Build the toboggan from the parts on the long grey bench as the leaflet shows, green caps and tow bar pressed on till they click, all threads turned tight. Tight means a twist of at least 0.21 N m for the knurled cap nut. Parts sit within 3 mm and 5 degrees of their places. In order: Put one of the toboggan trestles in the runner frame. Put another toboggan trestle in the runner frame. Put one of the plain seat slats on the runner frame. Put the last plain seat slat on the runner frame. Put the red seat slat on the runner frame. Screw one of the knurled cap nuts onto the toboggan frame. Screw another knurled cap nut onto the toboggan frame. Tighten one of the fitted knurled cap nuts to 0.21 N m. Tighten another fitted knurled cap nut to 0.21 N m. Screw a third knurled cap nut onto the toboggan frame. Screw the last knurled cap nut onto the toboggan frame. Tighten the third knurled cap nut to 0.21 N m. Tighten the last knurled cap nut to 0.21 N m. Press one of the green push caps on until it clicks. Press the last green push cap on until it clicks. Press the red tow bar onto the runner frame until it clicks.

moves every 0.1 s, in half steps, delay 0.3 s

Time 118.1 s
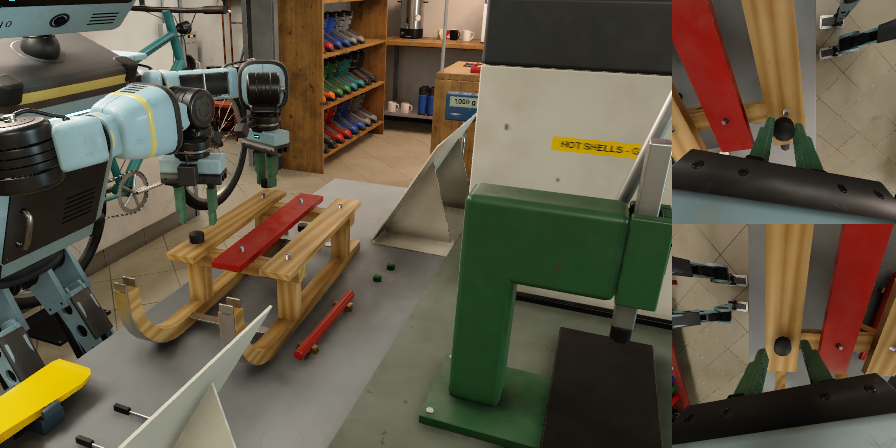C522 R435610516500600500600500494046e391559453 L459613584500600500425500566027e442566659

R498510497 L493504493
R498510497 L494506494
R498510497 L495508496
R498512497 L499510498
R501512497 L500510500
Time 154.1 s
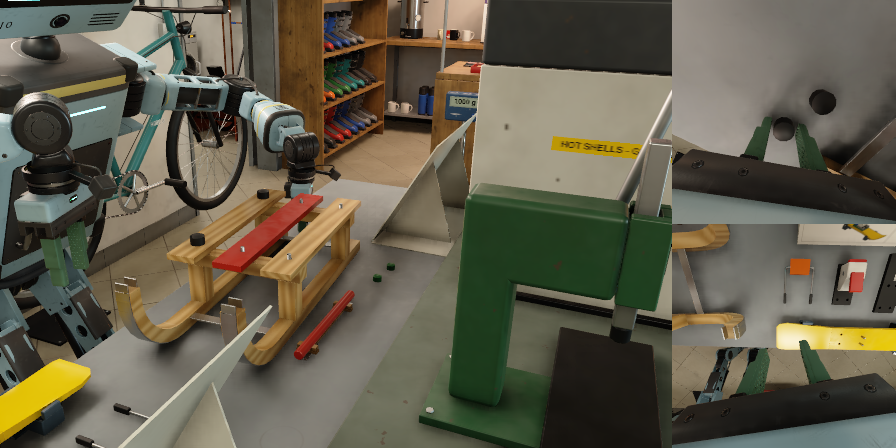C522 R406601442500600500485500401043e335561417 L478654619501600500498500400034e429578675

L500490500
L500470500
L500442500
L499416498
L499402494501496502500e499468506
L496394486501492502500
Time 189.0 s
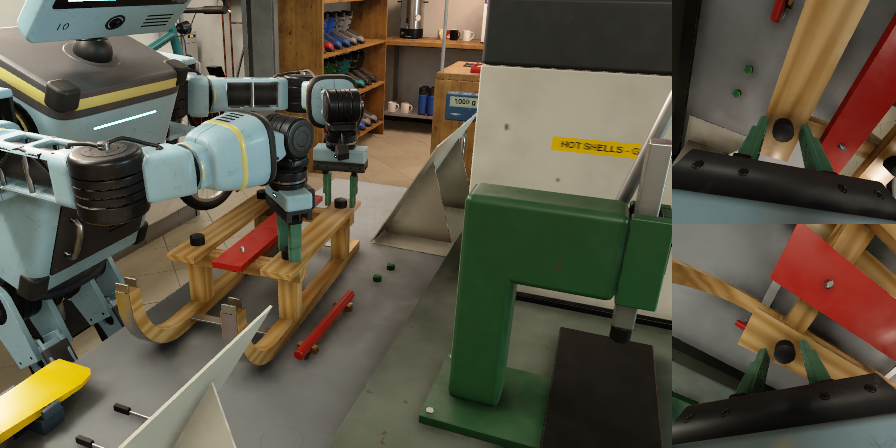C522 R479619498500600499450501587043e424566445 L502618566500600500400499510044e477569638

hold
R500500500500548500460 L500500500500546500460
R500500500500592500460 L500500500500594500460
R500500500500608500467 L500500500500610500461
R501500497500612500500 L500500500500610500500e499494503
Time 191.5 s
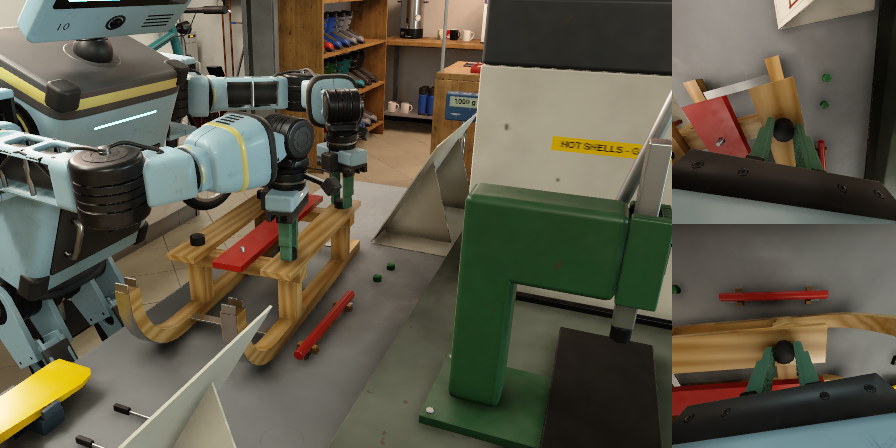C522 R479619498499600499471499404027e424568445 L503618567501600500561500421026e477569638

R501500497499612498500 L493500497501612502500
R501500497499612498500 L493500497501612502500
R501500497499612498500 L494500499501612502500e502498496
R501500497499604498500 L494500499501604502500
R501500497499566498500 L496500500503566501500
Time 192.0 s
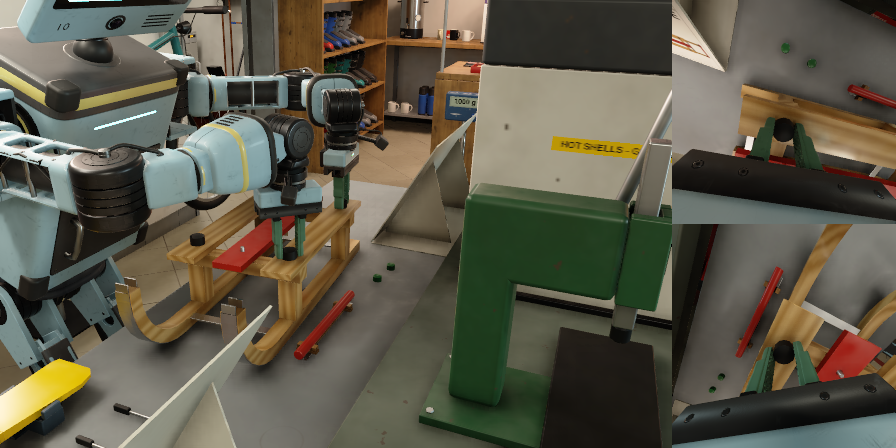C522 R479619498500600499403499476027e424569445 L503618566501600500462500407026e477569638

L496500500
hold
hold
L500500500500500500500
hold
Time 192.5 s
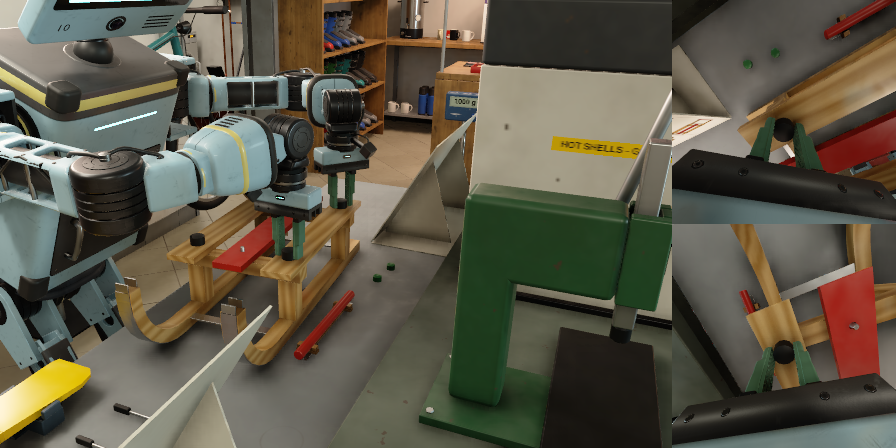C522 R479619498500600499411500545027e424570445 L502618566500600500411500454026e477569638

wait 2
R502500499499454498516 L497500499500454500517
R501500497499408498500 L496500500500408500500
R502500499500390500500 L498500501501390502500
R500500500500388500500 L498500501501388502500e500496500
R500500500499388498500 L500500500502388499500
R500500500499388498500 L500500500502388499500
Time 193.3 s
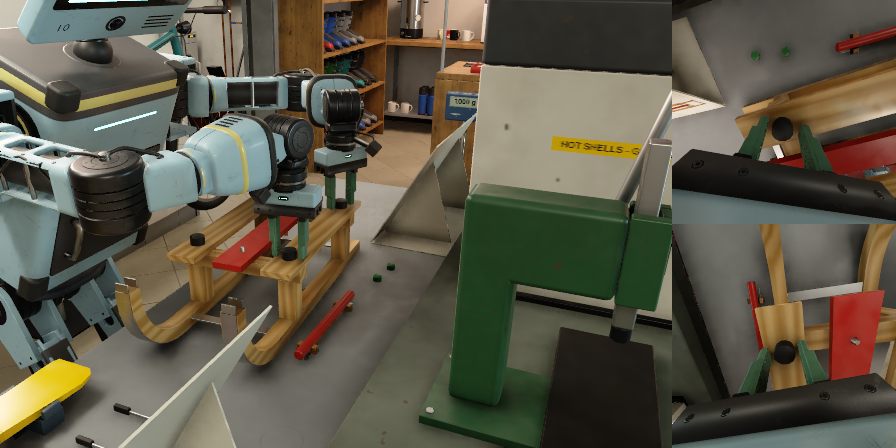C522 R479619498500600499401500514043e424570445 L502618566500600500431500428043e477569638

R500502500498388501500 L498500501500390500500
R500500500498388501500 L500500500500390500500e499496503
R500500500500390500500 L500500500500390500500
R500500500500390500500 L500498500500388500500
R500500500500388500500 L500500500500388500500
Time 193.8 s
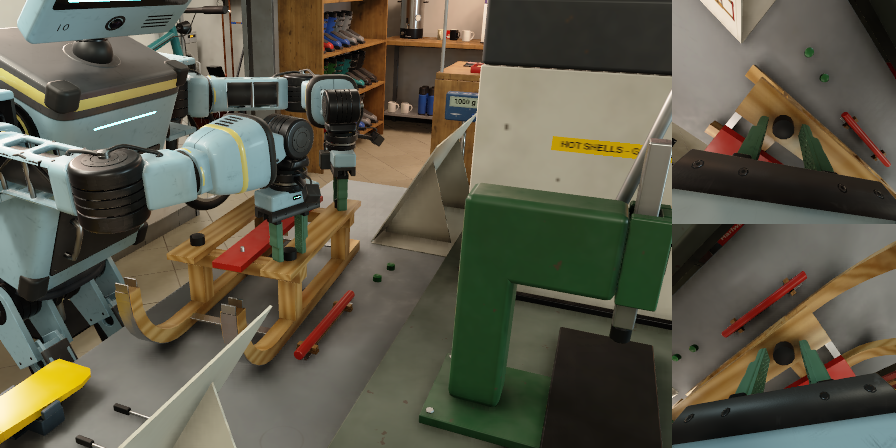C522 R479619498500600499438499421043e424569445 L502618566500600500527500404043e477570638

R501500502500388500500 L500500500500390500500e500498500
R500500500500390500500 L500500500500390500500
R500500500500390500500 L500498500500388500500
R500500500500388500500 L498502501501388502500
R500500500500390500500 L500500500501390502500e500496500
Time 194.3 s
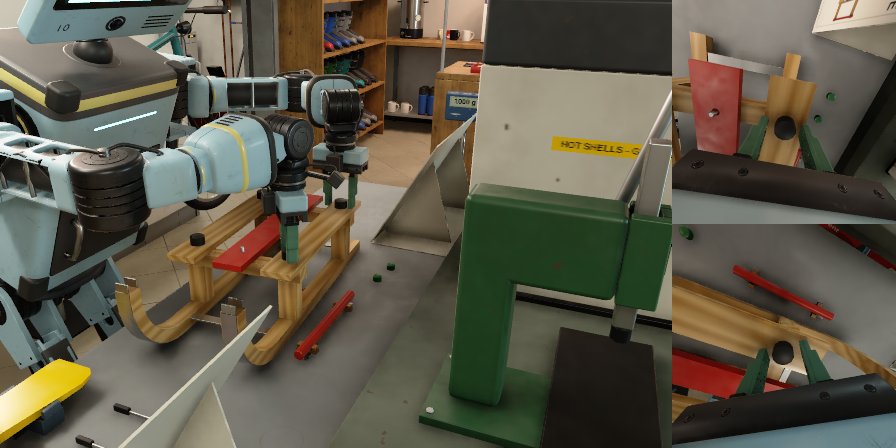C522 R479619498500600499536499407043e424568445 L502618566500600500597500474043e477569638

R500500500500390500500 L500500500500390500500
R500500500500390500500 L500498500500390500500
R500500500498390501500 L498500501500390500500
R500500500498390501500 L500498500500390500500e500496500
R500500500500390500500 L500500500500390500500
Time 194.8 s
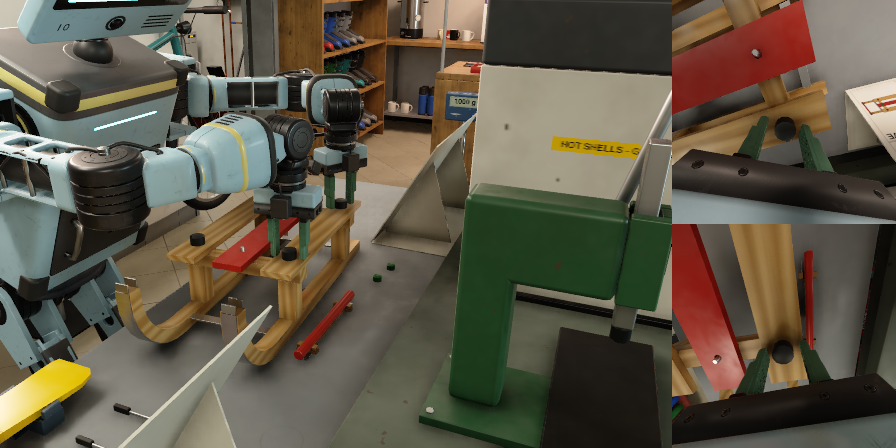C522 R479619498500600499599500484043e424568445 L502618566500600500571500570043e477569638

R500500500500390500500 L500500500500390500500
R500500500500388500500 L500502500500390500500
R500500500500390500500 L500500500500390500500e502496496
R500500500500388500500e499492498 L500500500500388500500
R500498500498388501500 L500498500500388500500
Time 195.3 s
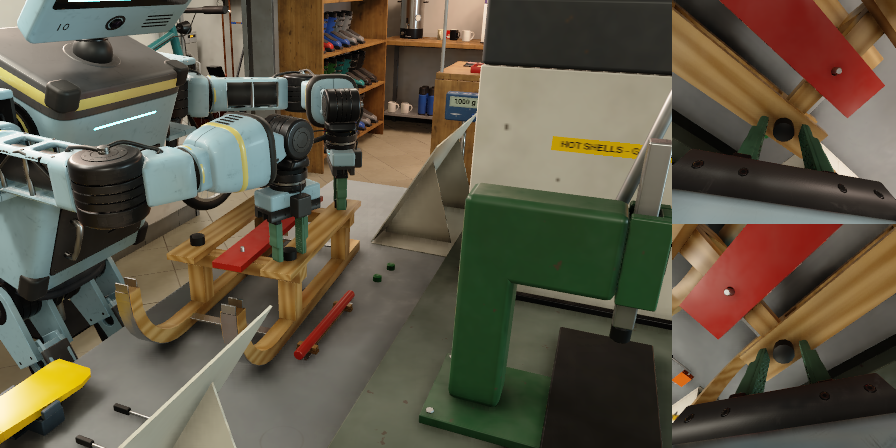C522 R479619498500600499564501577043e424568445 L501618566500600500476500597043e477570638

R500498500498390501500 L500498500500390500500
R500504500500398500500 L498502501501398502500
R500500500500434500500 L500500500500434500500
hold
R500500500
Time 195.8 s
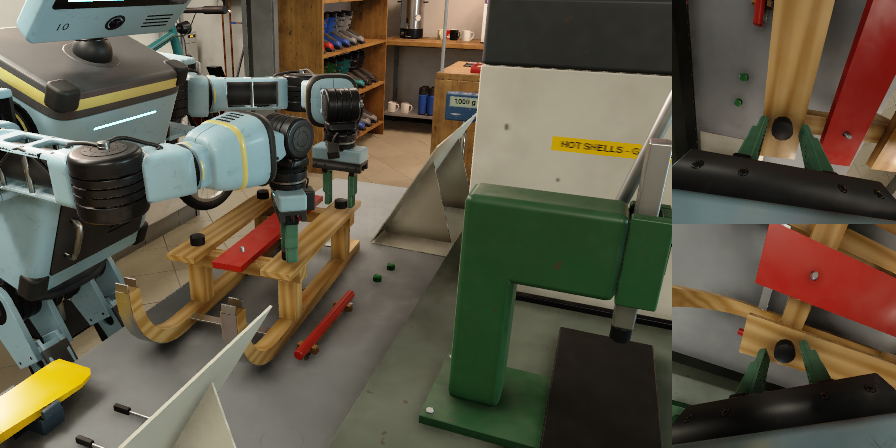C522 R479619498500600499476501597043e424566445 L502618566500600500408500538043e477570638

hold
hold
hold
R500500500500546500460 L500500500500546500460
R500500500500592500460 L500500500500592500460e502494499
R500500500502608499460 L500500500500608500462
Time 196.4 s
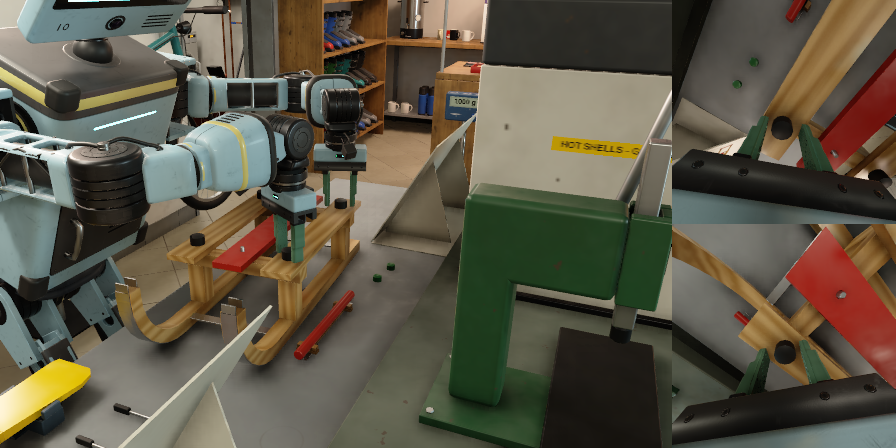C522 R479619498500600499441501581043e424566445 L502618566500600500400500500043e477570638

R501500497500610500472 L497500499500610500500
R501500497500612500500 L497500499500612500500
R501500497500612500500 L497500499500612500500e500496500
R501500497500610500500 L497500499500610500500
R502500499499610498500 L497500499500612500500
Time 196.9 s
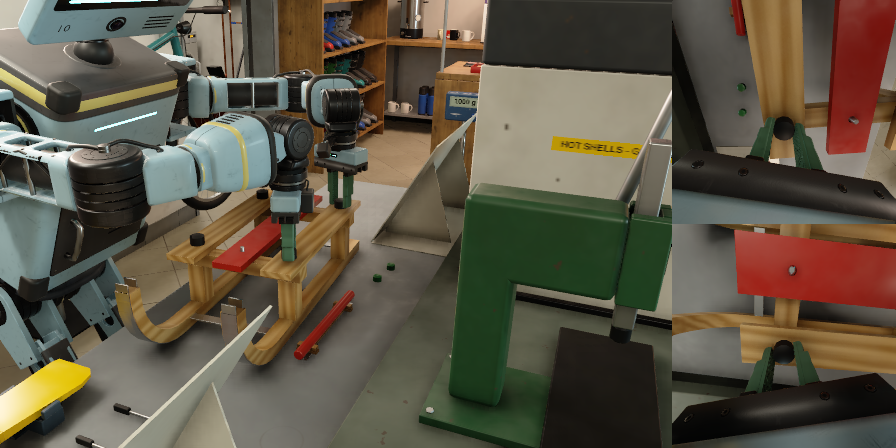C522 R479619498500600499511501599027e424567445 L502618566500600500427500568026e477570638

R502500499499612498500 L497500499500612500500
R502500499500612500500 L497500499501612502500e501496497
R502500499500610500500 L496500498501610502500
R502500499499612498500 L496500498500612500500
R502500499499612498500 L496500498500612500500e500498500
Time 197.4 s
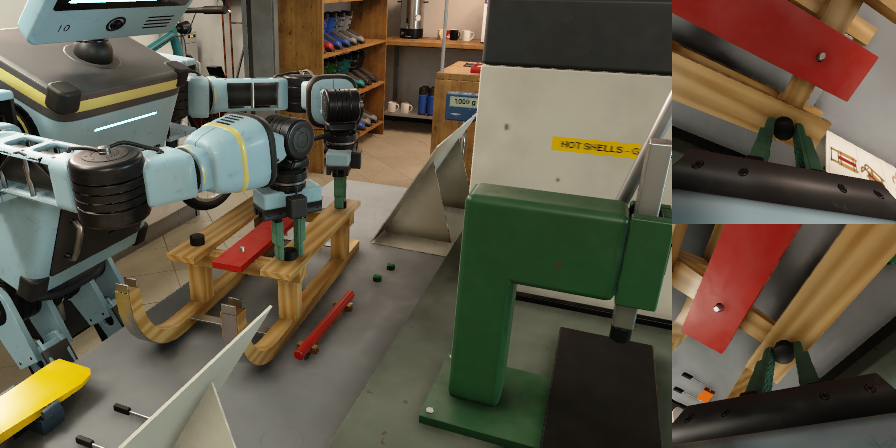C522 R479619498500600499591501541027e424568445 L502618567500600500521500598026e477570638

R502500499499612498500 L496500498500612500500
R502500499501610497500 L496500498501612502500
R503500498501610497500e503496501 L496500498501612502500
R503500498499612498500 L496500498500612500500e502496499
R503500498499612498500 L496500498498610501500
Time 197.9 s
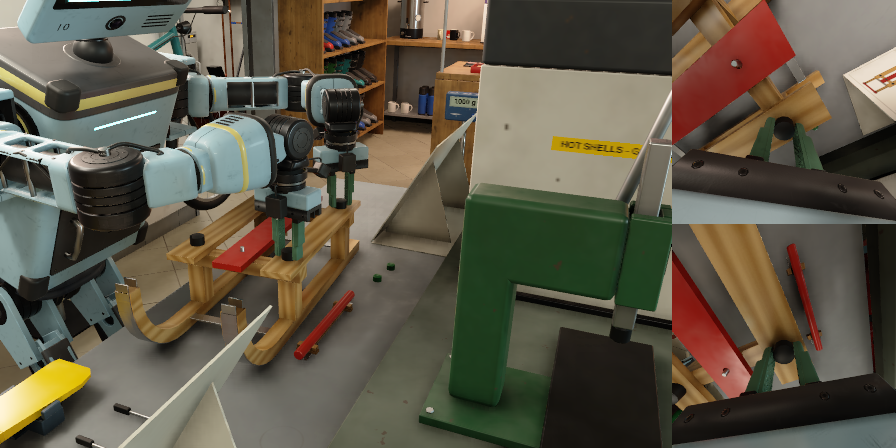C522 R479619498499600499587500451027e424568445 L502618567500600500591500541026e477569639

R503500498499610498500 L496500498498610501500
R503500498499610498500 L496500498500612500500e501498497
R503500498499612498500 L496500498500612500500
R503500498499612498500 L496500498501612502500
R503500498499610498500 L496500498501610502500e500498500
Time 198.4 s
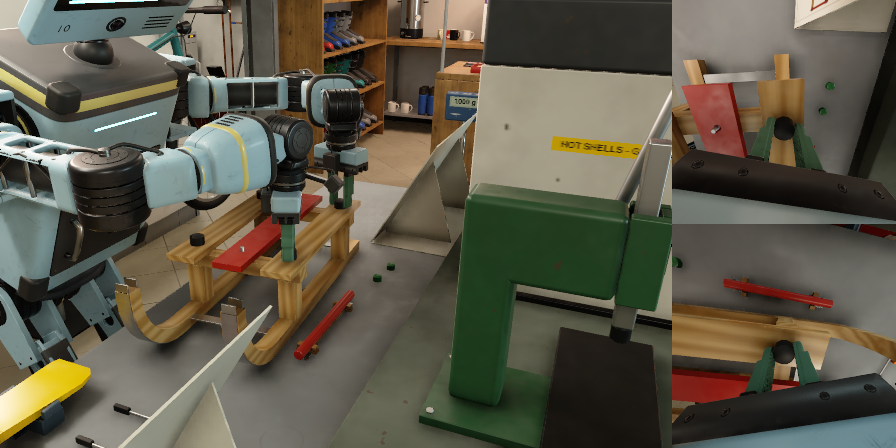C522 R479619498499600499502499400027e424568445 L502618567500600500582500443026e477569638

R502500496499610498500 L496500498501610502500
R502500496499610498500 L496500498501612502500
R502500496499610498500 L494500499501612502500e500498500
R502500496500612500500 L494500499501612502500
R502500496500604500500 L494500499501604502500
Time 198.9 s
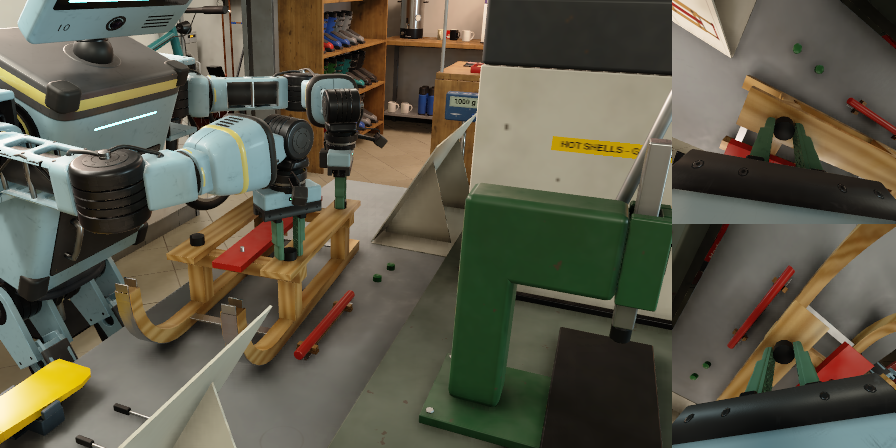C522 R479619499500600499410499456027e424569445 L502618567501600500482500402026e477569638

R502500496499566498500 L496500500501566502500
hold
R502500496500504500500
hold
hold
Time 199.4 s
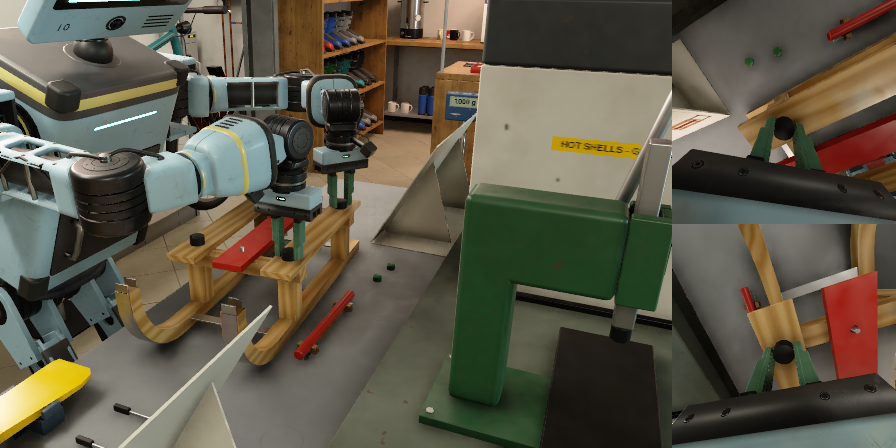C522 R479619499500600499409500543027e424570445 L502618566500600500412500453026e477569638

R500500500 L500500500500500500500
hold
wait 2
R501500497500454500516 L497500499501454502517
R502500496499408498500 L497500499501408502500
R501500497499390498500 L497500499500390500500
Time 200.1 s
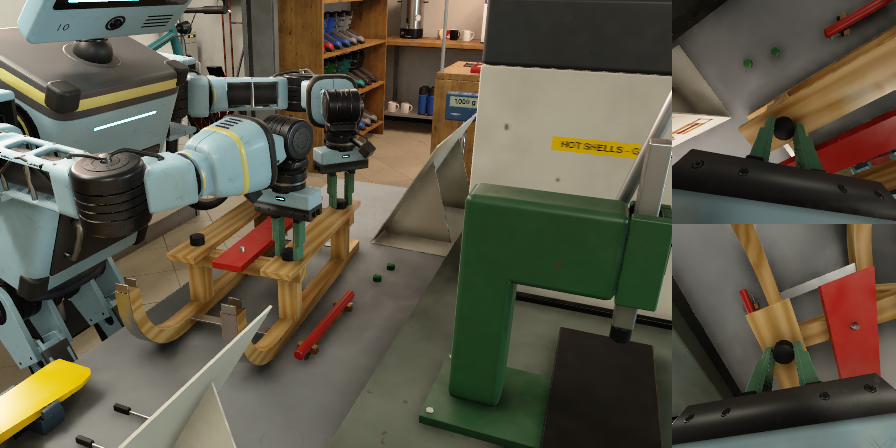C522 R479619499500600499410500544027e424570446 L502618566500600500411500454026e477569638

R500498500498388501500 L500500500500388500500e500496500
R500498500498390501500 L500500500500388500500
R500500500500390500500 L500500500502390499500
R500500500500390500500 L500500500502390499500
R500500500500388500500 L500500500500388500500e500498500
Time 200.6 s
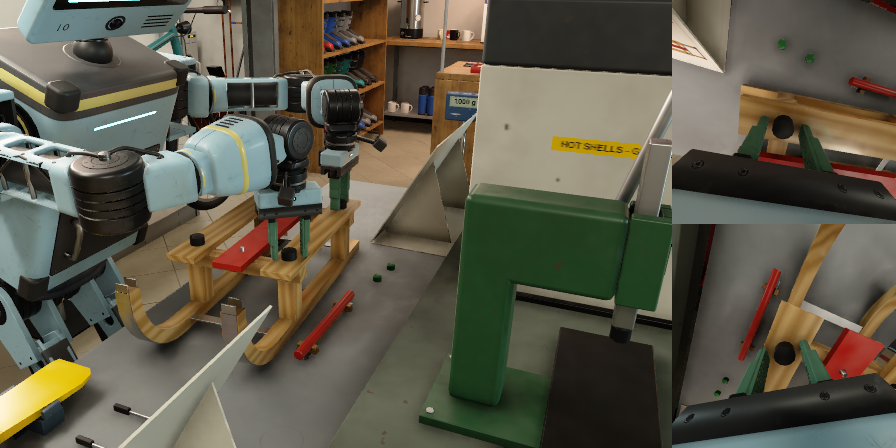C522 R479619498500600498408499462043e424570445 L501618566500600500476500403043e477570638

R500500500500390500500 L500500500500390500500
R500500500500390500500 L500500500500390500500
R500500500500390500500 L500500500500390500500
R502500499500388500500 L500500500500390500500e500498500
R502500499500390500500 L500500500500390500500
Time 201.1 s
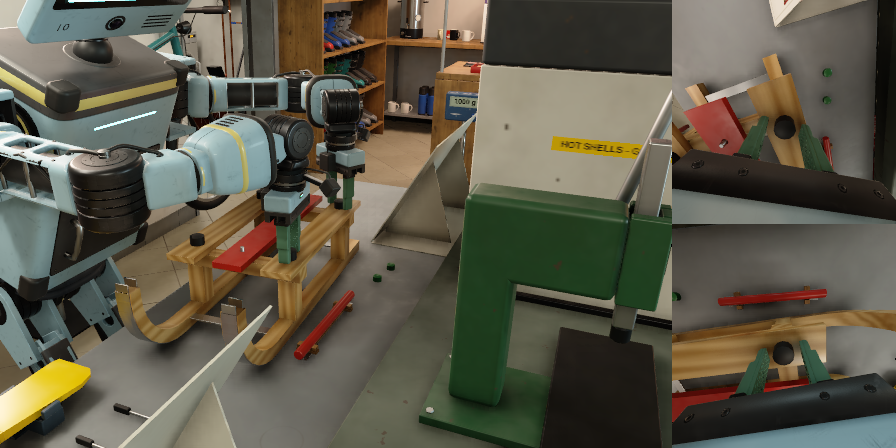C522 R479619498500600499486499401043e424569445 L501618566500600500571500430043e477570638

R500498500500390500500 L500498500500390500500
R500500500500390500500 L500500500500388500500e500498500
R500500500500390500500 L500500500500388500500
R499500498500390500500 L500500500500390500500
R499498498500390500500 L500500500501390502500
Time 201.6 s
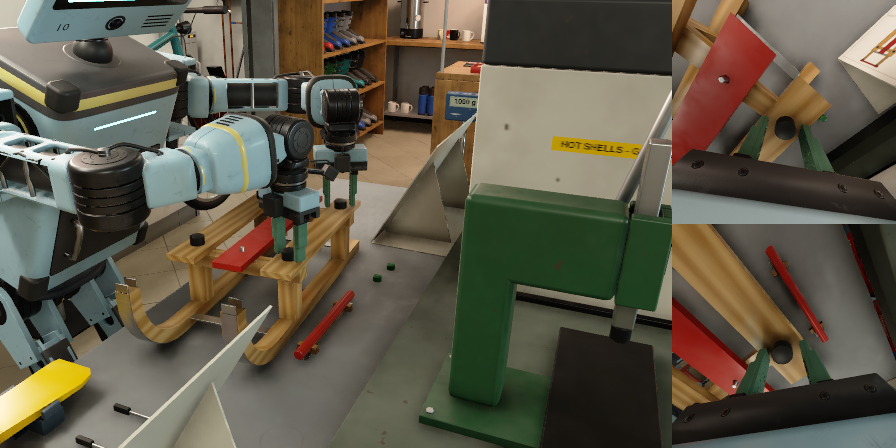C522 R479619498500600499578499437043e424568445 L501618566500600500597500526043e477571638

R500498500500390500500 L500500500500390500500e500498500
R500500500500388500500 L500500500500390500500
R500500500499388498500 L500498500500390500500
R500500500497390499500 L500500500500390500500
R500498500498390501500 L500500500500388500500e500498500
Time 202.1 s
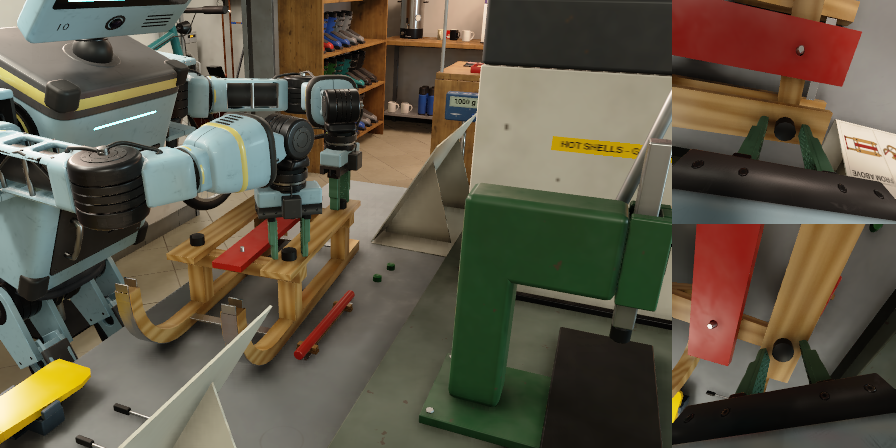C522 R479619498500600499594500535043e424568445 L502618566500600500527500596043e477571638

R500498500500388500500 L500500500500388500500
R500500500500390500500 L500500500500390500500
R500500500498390501500 L500500500500390500500e500500500
R500500500498388501500 L500500500500388500500
R500500500500398500500 L500500500500398500500
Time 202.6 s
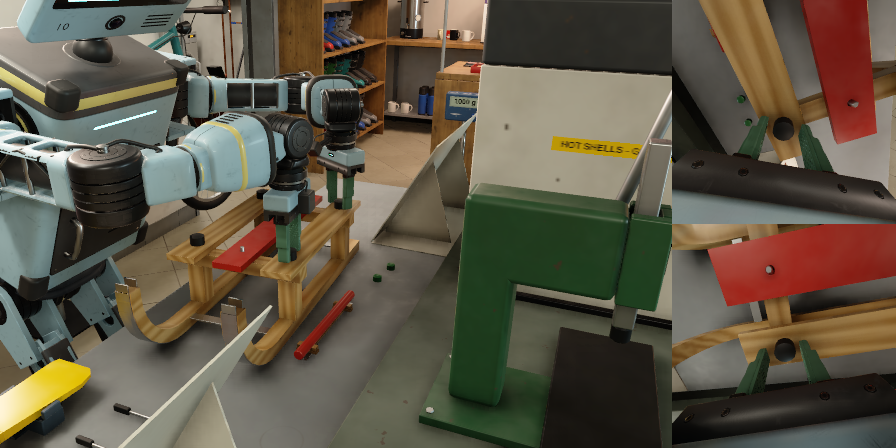C522 R479618498500600499527501596043e424567445 L502618566500600500439500579043e477571638

R500500500500436500500 L500500500500436500500
R500500500500476500500 L500500500500476500500
hold
hold
R500500500500532500476 L500500500500544500475e502492499
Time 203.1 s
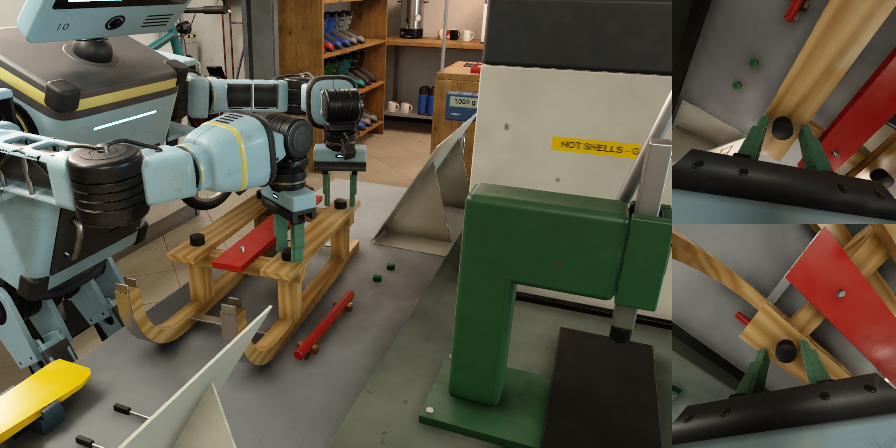C522 R479619498500600499442501582043e424567445 L501618566500600500400500502043e477572638

R500500500500562500500e500494500 L500500500500588500500
R500500500500572500500 L500500500500604500500
R504500495500574500500 L500498500500604500500
R504500495500576500500 L499500498500606500500
R504500495499576498500 L499500498500604500500
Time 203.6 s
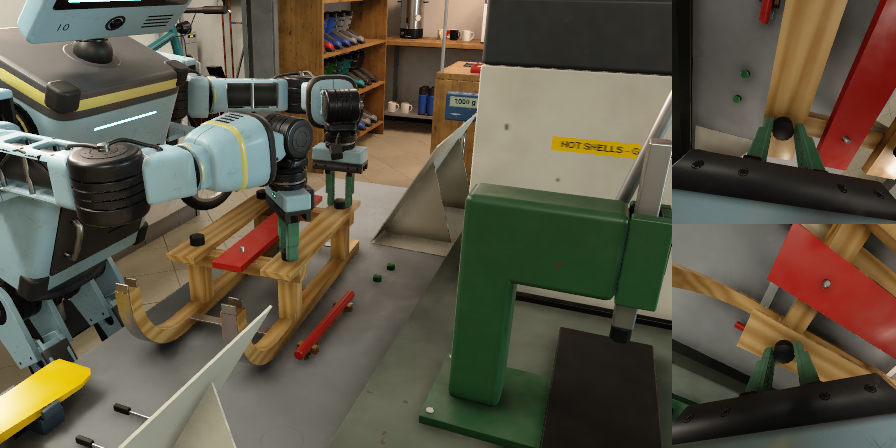C522 R479619498500600499466501594027e424567445 L502618566500600500408500540027e477571638

R504500495499574498500 L499500498500604500500e499496503
R504500495499574498500 L499500498500606500500
R504500495499576498500 L499500498500606500500
R504500495499574498500 L501500497500604500500
R504500495499574498500 L501500497500604500500e500496500
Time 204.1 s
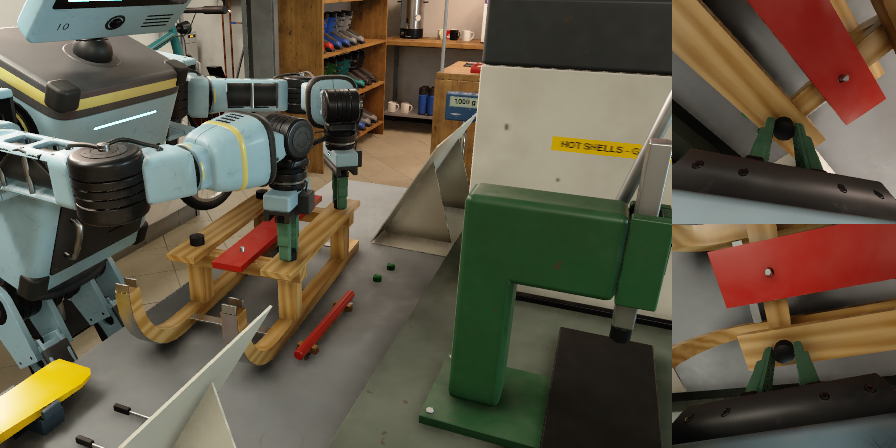C522 R479619498500600499533501594027e424567445 L501618567500600500482500598027e477571638

R504500495499574498500 L501500497500604500500
R504500495499576498500 L501500497500606500500
R503500493500576500500 L500500496500606500500
R503500493500574500500 L500500496500604500500e502494499
R503500493499574498500 L500500496500606500500
